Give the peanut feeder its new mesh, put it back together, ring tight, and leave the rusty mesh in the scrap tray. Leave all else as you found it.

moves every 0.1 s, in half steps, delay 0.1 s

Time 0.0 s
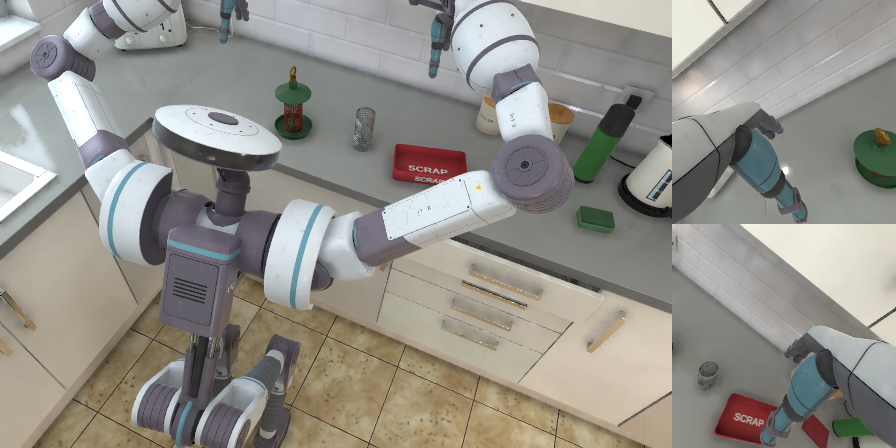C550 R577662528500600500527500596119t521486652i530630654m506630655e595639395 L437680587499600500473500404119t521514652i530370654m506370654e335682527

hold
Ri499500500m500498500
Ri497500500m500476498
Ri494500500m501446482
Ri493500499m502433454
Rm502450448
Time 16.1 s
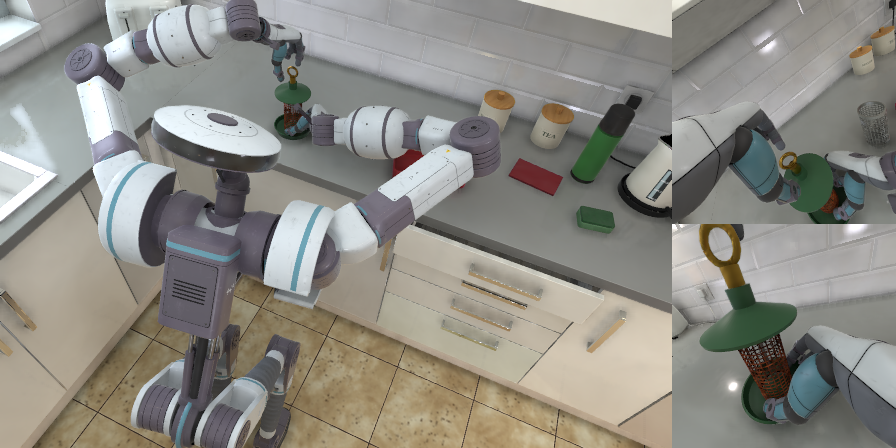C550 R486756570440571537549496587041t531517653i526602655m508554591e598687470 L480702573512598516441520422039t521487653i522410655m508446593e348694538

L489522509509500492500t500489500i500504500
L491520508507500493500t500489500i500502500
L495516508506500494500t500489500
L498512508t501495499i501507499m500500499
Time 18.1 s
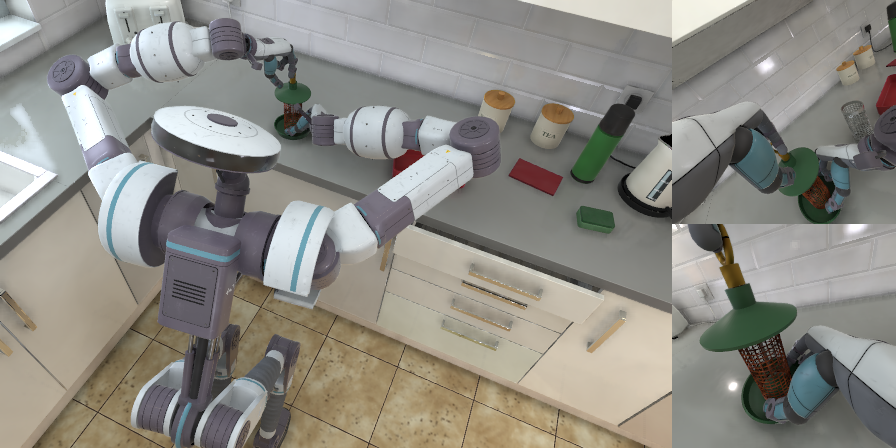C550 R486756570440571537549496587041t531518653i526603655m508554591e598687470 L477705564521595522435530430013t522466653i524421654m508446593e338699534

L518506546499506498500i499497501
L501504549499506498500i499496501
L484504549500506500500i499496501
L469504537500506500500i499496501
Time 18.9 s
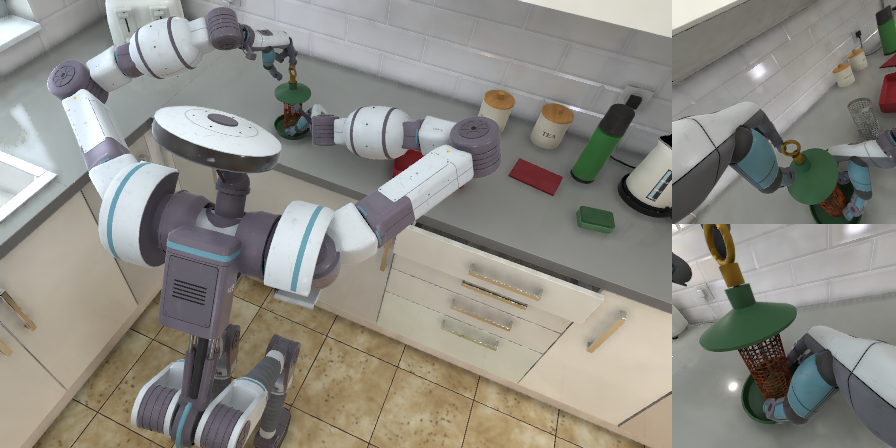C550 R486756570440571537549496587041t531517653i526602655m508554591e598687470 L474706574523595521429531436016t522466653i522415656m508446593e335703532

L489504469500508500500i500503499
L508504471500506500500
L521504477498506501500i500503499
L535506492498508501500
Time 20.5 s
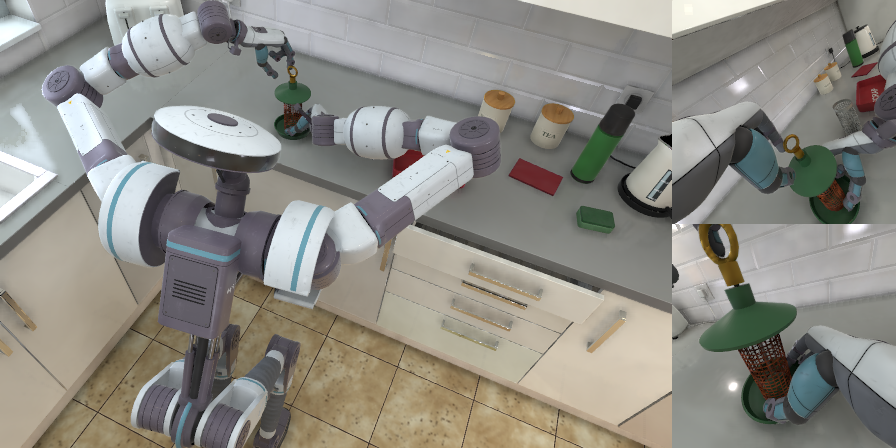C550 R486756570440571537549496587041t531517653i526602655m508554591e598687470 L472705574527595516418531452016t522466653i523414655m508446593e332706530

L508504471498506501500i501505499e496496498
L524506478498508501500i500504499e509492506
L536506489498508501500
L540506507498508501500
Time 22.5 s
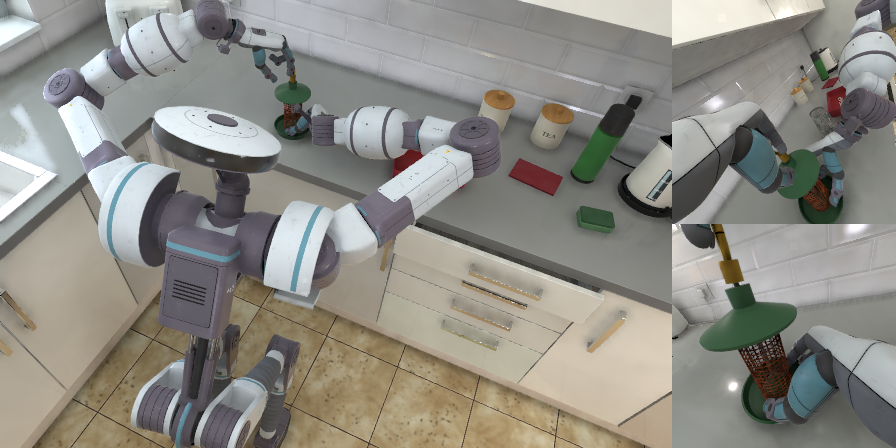C550 R486756570440571537549496587041t531517653i526603655m508554591e598687470 L474705567529595509409531472014t522466653i523417655m508446593e333709531

L527506538500508500500e531498518
L514506541500506500500
L503504534499506498500
L500504522
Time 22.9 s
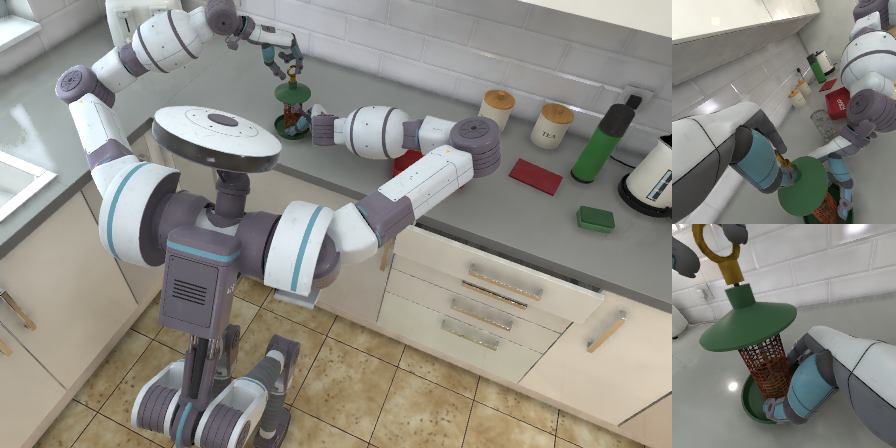C550 R486756571440571537549496587041t531517653i526602655m508554591e598687470 L479705572530595508408531477014t522466653i523417655m508446593e339709535

hold
hold
L501506509
hold
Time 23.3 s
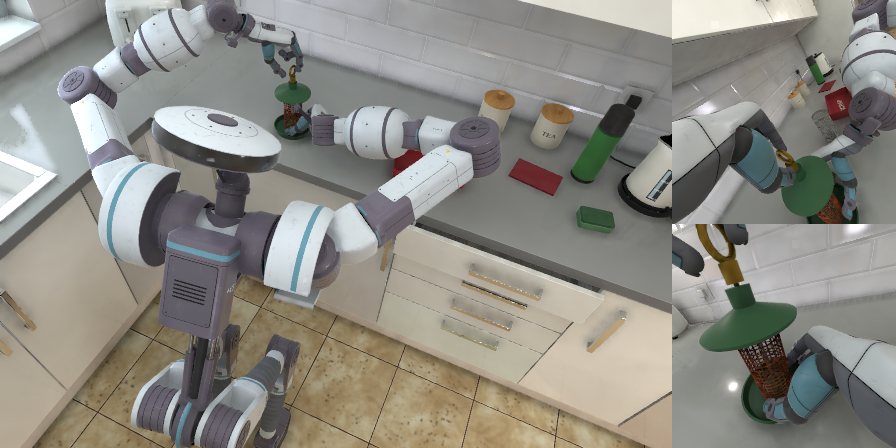C550 R486756570440571537549496587041t531517653i526602655m508554591e598687470 L479705574530595507407531478014t522466653i523417655m508446593e340709536

hold
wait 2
L500506507
hold
hold
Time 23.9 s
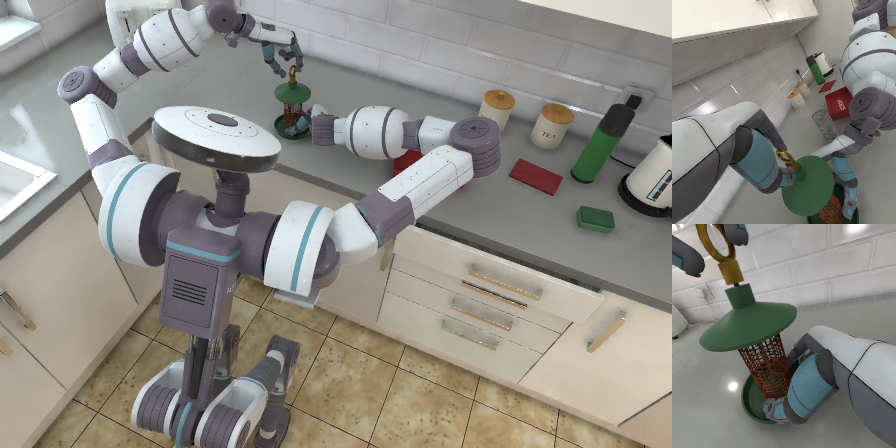C550 R486756570440571537549496587041t531517653i526602655m508554591e598687470 L479705574530595507407531478014t522466653i523417655m508446593e340709535

L504506509497500507500t500501500i500499500
L508506509497500514500
L514506510495500522500
L515510509492500529500
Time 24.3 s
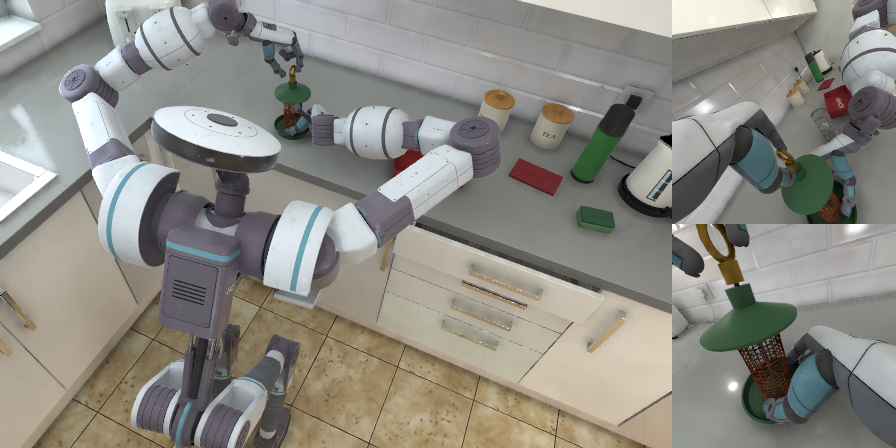C550 R486756570440571537549496587041t531517653i526602655m508554591e598687470 L479705574526596506406527478015t521467653i523417655m508446593e342708537

L514518510492500532500
L511526510493500530500t500499500i500502500
L505528508495500522500t500496500i501506500
L504522509498500516500
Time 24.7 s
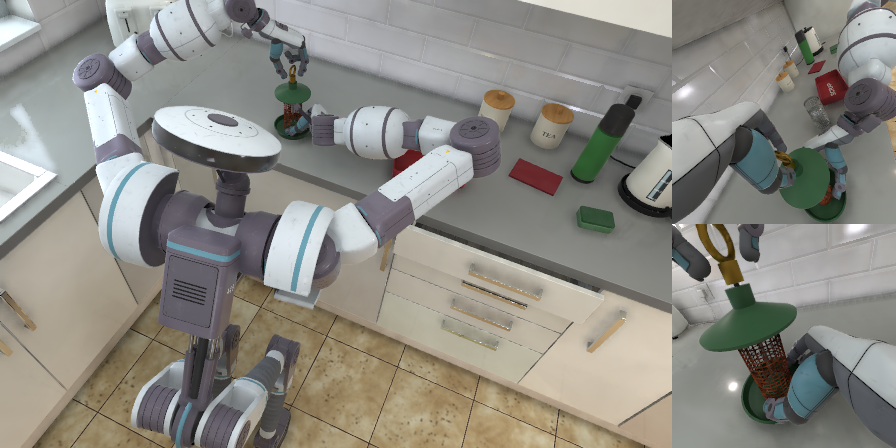C550 R486756570440571537549496587041t531517653i526602655m508554591e598687470 L481708574507600501403507477015t521467653i523417655m508446593e352702541

L501516509498500508500t500496500i501506500
Lt500497500i500506500
Lt500497500i500505500
Lt500497500i500500499
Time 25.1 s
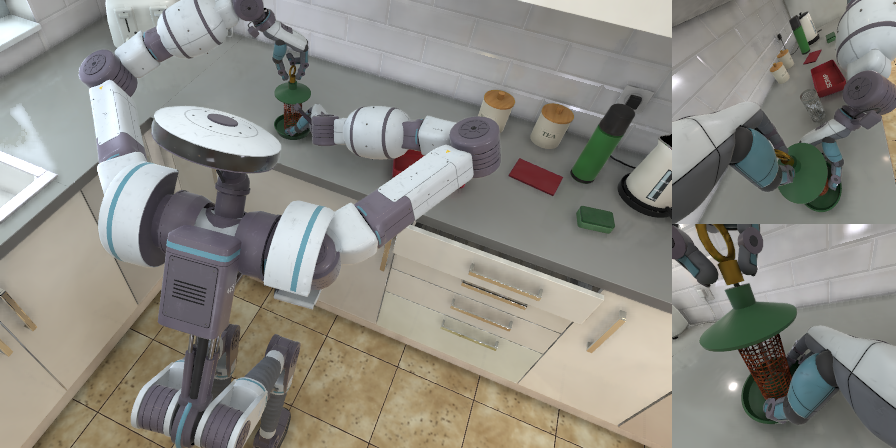C550 R486756570440571537549496587041t531517653i526603655m508554591e598687470 L481709574500600500403500477008t522463653i524423655m508446591e355700542

Lt500497500i500500499
Lt500496500
Lt500501500
Lt500493498i501509498m500499500
Lt501485495i503517495m500500497
L502510506500492500500t502478493i504523492m500500496e490492495
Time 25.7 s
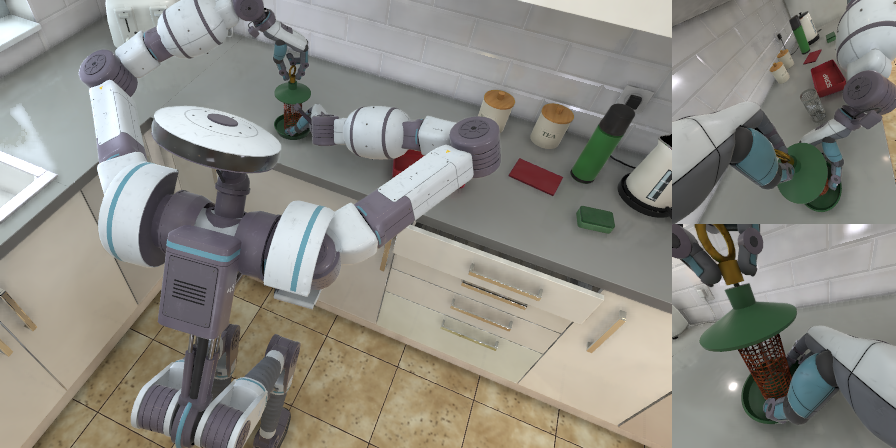C550 R486756570440571537549496587041t531517653i526603655m508554591e598687470 L481709574500600500403500477004t522460653i524424655m508446591e355700542

L500510507498476501500m500500496
L499508506498464501500t503479493m500500496
L499508506500460500500m500500496
L499506506500458500500m500500496
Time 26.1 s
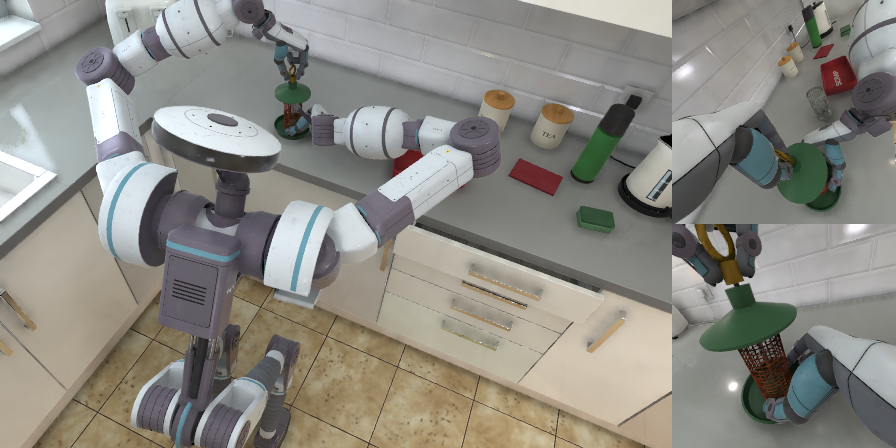C550 R486756570440571537549496587041t531517653i526602655m508554591e598687470 L481709574499600499407499464001t520457652i524426654m509445586e354697541

L500504504500458500500t506480493m500500496
L502502506500458500500e496472493
L502500506500458500500m500500497
L500498504500458500500
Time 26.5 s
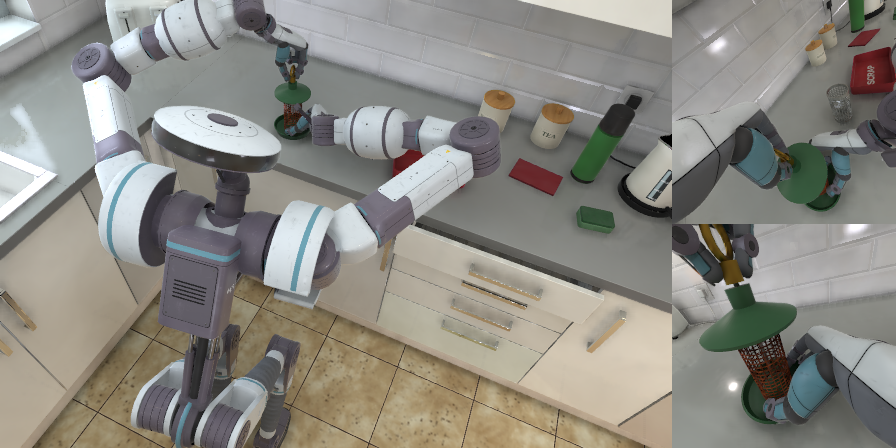C550 R486756571440571537549496587041t531517653i526602655m508554591e598687470 L481709574500600500421500439001t520457652i524426654m509445582e353693540

L502498506500458500500m500499498
L502498506500466500500
hold
L500504507t503483494i503519493m500499499
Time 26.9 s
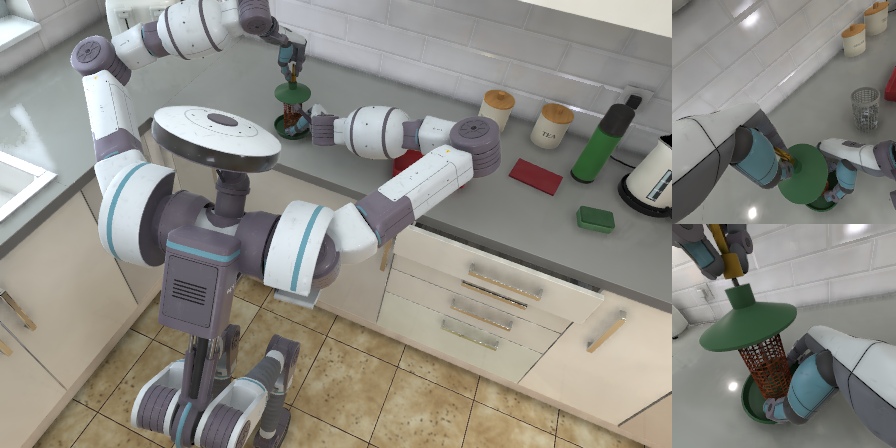C550 R486756570440571537549496587041t531517653i526602655m508554591e598687470 L481708574500600500441500419001t522457652i524426654m509445579e355688540

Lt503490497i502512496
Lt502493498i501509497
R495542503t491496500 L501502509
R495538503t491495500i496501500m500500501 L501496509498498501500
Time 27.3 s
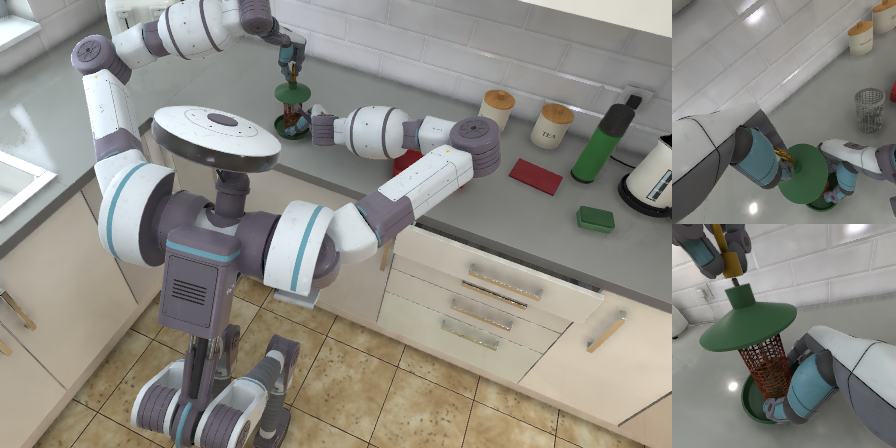C550 R486756570440571537549496587041t531517653i526602655m508554591e598687470 L481708574500600500442500418003t522458652i524426654m509444579e355688540

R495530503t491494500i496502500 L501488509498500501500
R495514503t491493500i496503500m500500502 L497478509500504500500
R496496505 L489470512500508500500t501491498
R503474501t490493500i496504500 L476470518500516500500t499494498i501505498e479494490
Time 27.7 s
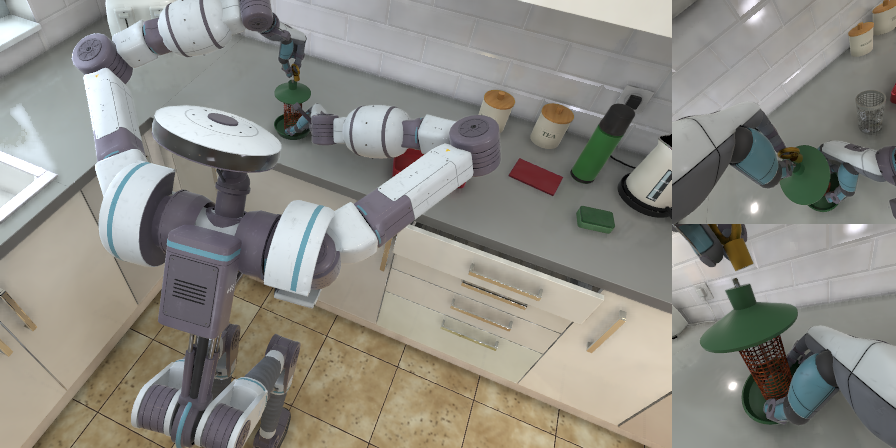C550 R486756571441572536549497587042t529516653i525603655m508554592e597685470 L480705575500600500442500419000t523452651i525433652m509444578e355687540

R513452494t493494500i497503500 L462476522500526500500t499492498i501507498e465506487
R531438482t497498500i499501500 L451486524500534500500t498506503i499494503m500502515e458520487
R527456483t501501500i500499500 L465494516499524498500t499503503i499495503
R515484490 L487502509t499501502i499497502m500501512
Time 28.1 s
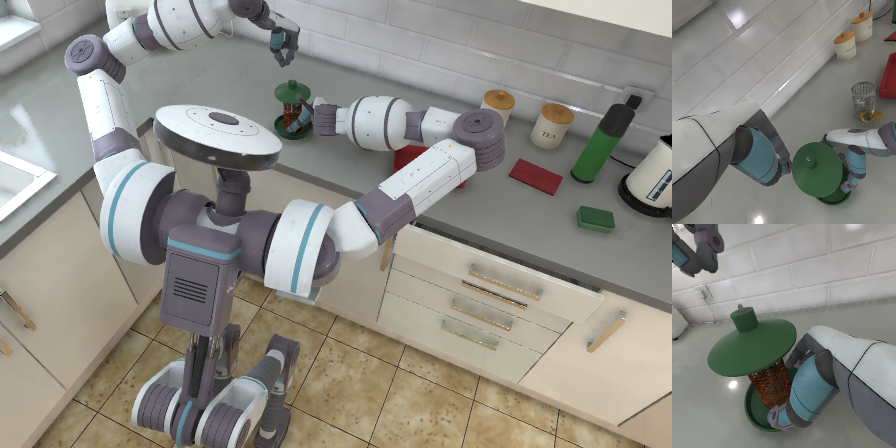C550 R488748570441573534549499587051t520509653i521606655m508554593e598678465 L474700579499600500429499429000t522451651i525433653m509445581e350688538

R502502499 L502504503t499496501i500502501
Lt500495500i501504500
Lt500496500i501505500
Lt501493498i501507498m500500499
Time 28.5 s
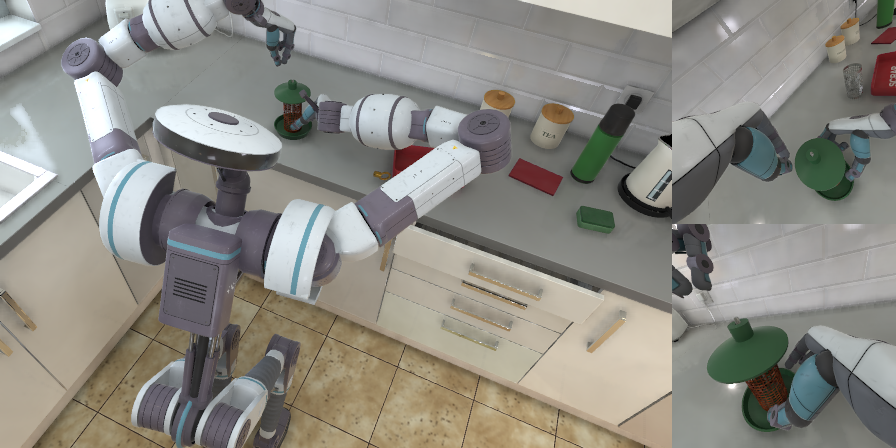C550 R490746568441573534549500587049t521510653i521605655m508554593e599677463 L472700580500600499426499432000t521451654i524431655m509446593e348689537

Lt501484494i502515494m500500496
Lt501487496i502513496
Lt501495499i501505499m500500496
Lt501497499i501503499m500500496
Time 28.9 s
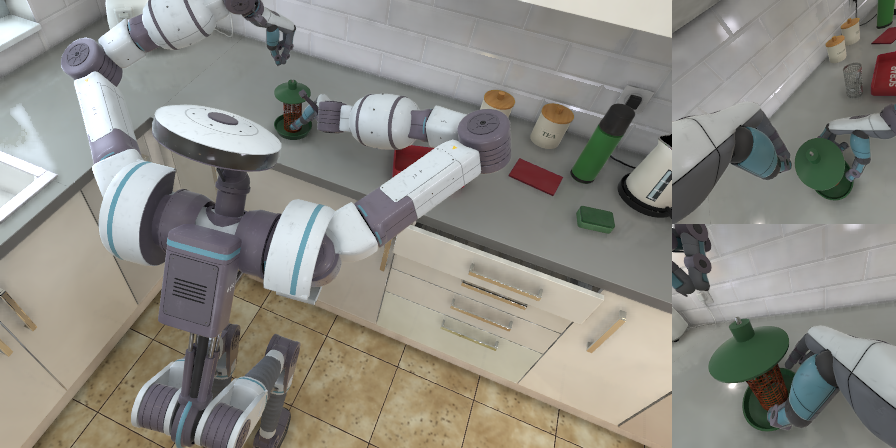C550 R490746568441573534549499587049t521510653i521605655m508554593e599676463 L472700579500600499426499432000t521448653i525434655m509446590e348689537

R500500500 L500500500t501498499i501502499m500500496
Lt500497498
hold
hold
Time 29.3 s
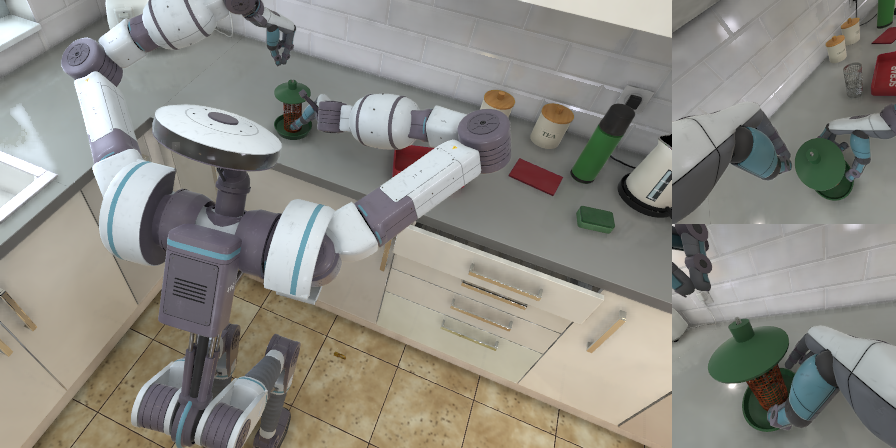C550 R490746568441573534549499587049t521510653i521605655m508554593e599676463 L472700580500600499426499432000t521449653i525433655m509446585e349689537

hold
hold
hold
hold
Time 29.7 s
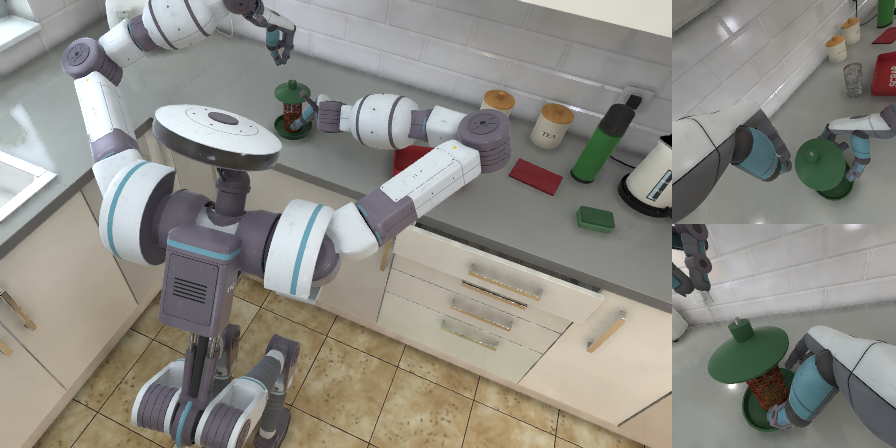C550 R490746568441573534549499587049t521510653i521605655m508554593e599676463 L472700580500600499426499432000t521450653i526433655m509446585e349689537

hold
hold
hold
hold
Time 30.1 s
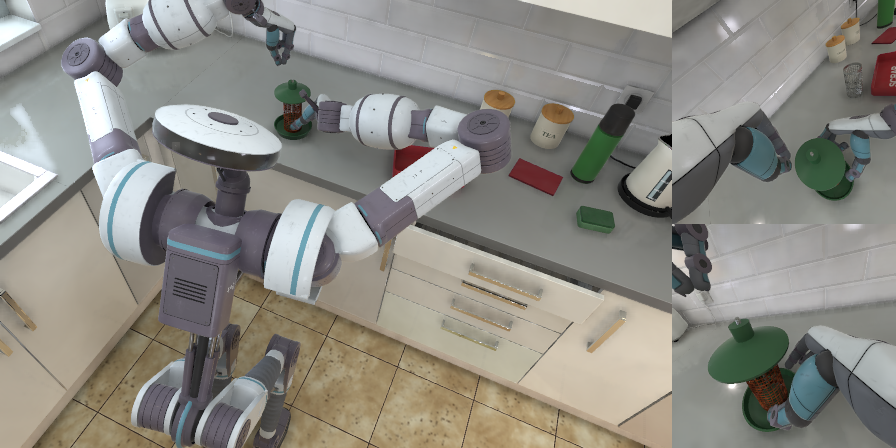C550 R490746568441573534549499587049t521510653i521605655m508554593e599676463 L472700580500600499426499432000t521450653i526433655m509446585e349689537

hold
R507494496t500501500i500499500 L488502500500502500500t500499500i500501500m500500501
R515488490 L472502501500504500500t500508501i499492501m500500503
R529474482 L446502504500506500500t500520501i497481501m500500506
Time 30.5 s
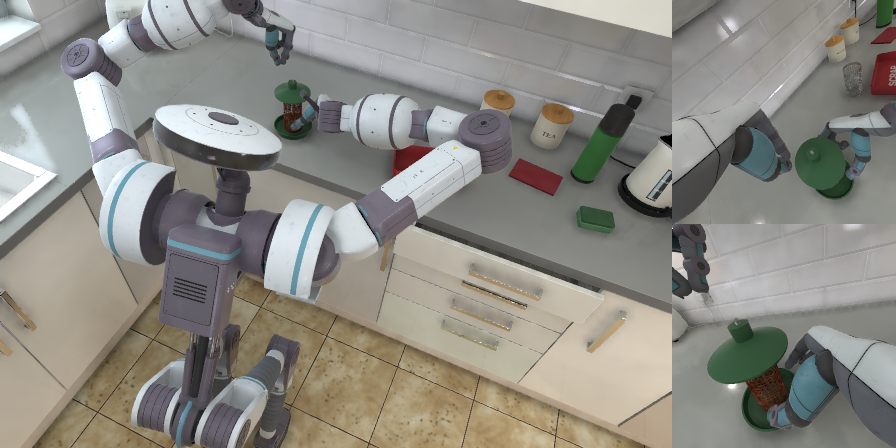C550 R491745568441573534549499587049t521511653i521605655m508554593e599676462 L471700580500600499426499433000t521450653i525433655m509446585e348689537

R539462475t500503500i500499500 L422504505500508500500t500523500i497479500m500500507
R550446470t500506500i500495500 L401506505500510500500e422526460
R551434469t500509500i500492500 L389506505500512500500t500508499i499493499e416524452
R553418471t500511500i500490500 L386504507500514500500e416526447
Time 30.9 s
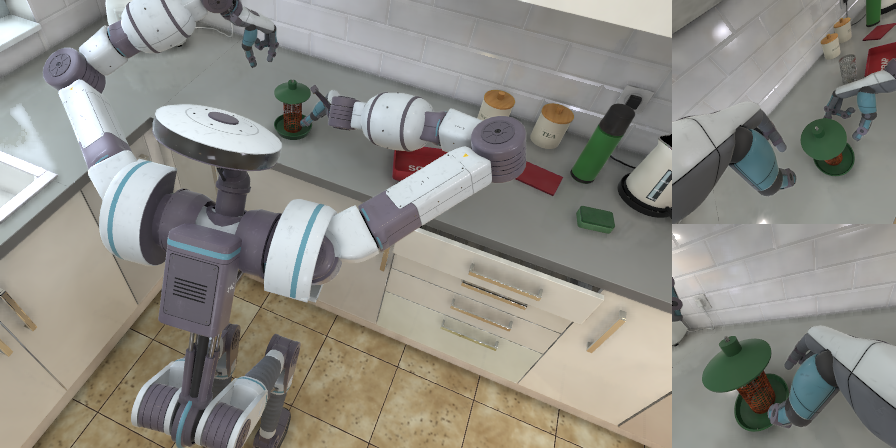C550 R499737563440573534549499587043t521515653i521602655m508554593e604673452 L454701581500600500422500437023t521472653i523412656m509446593e337694532

R549408473t500500501i500498500e514468419 L386506507500514500500e424528449
R542404477t501508499i501491499m500500498e510470427 L387506509500514500500e429524446
R536414479t500499500i500498500m501500500e508480438 L387510509498512501500e435524447
R526432485t500503500i500495500m500500501 L396504508500512500500e443518449
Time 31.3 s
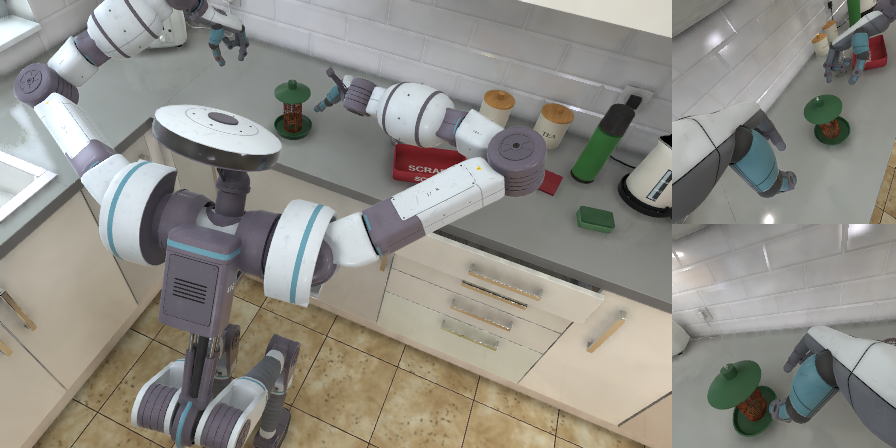C550 R509719557440573534549499587031t521522653i522593654m508554592e608667435 L431702582500600500416501445025t521473653i522411655m509446593e321699521

R516458492t500499500i500500501m500500501 L409504506500510500500t500499501
R508482497t501515498i502485498m500500498 L435504506498508501500
Rt500501500i500499500m500501500 L460506504
Rt500500501i500499500 L483502504499502503500
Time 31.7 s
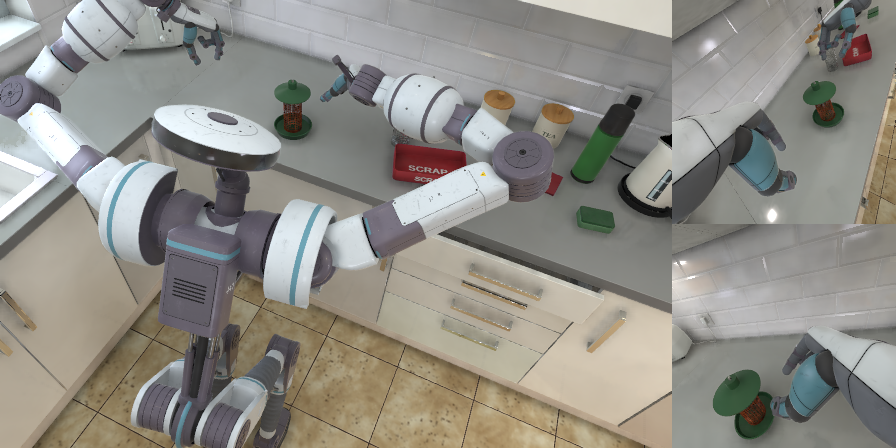C550 R512711555441573533548499587021t522529652i523585654m509554592e608665429 L414703582501600500413501451024t521473654i522411655m509446593e311702511

Rt499496501i499506501m500500501
Rt500499500
L500500500500500500500
hold
